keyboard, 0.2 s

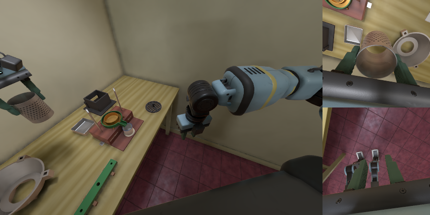R 114 399 237, 0 100 1, 96 0 28, 36. L -431 236 255, -1 100 0, -29 0 -96, 64. Base. Head -12 45. Camera 570, 0 71 71, 100 0 0

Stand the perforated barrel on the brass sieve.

L> d43 r13 w40 e2 x6
